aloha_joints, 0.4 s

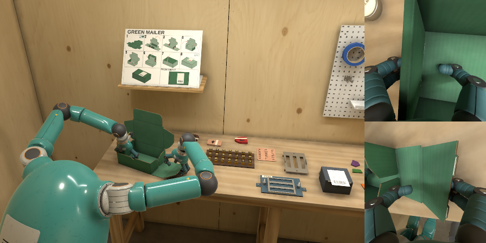R joints 96 76 -58 101 -77 71 -46, 557 -178 852, 11 42 -90, 5 -91 -41, 46, tips 0 -32 129, 12 31 130, -12 31 131. L joints 130 56 -99 107 -101 74 -7, 567 119 826, 35 12 -93, 5 -99 -11, 46, tips 0 32 129, 12 -30 130, -12 -31 131. Torso joints 346. Base. Camera -609 -904 1863, 76 44 -47, 49 -87 -2
[2.269, 0.985, -1.732, 1.871, -1.762, 1.283, -0.115, 0.36, 0.000, 0.032, 0.129, 0.012, -0.030, 0.130, -0.012, -0.031, 0.131, 1.676, 1.321, -1.005, 1.758, -1.342, 1.239, -0.794, 0.36, 0.000, -0.032, 0.129, 0.012, 0.031, 0.130, -0.012, 0.031, 0.131, 0.346, 0.000, 0.000, 0.000]

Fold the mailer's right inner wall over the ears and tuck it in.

[2.253, 0.949, -1.755, 1.847, -1.774, 1.293, -0.109, 0.48, 0.000, 0.047, 0.135, 0.012, -0.030, 0.130, -0.012, -0.031, 0.130, 1.737, 1.308, -0.970, 1.869, -1.431, 1.186, -0.665, 0.36, 0.000, -0.033, 0.130, 0.012, 0.031, 0.130, -0.012, 0.031, 0.131, 0.346, 0.000, 0.000, 0.000]
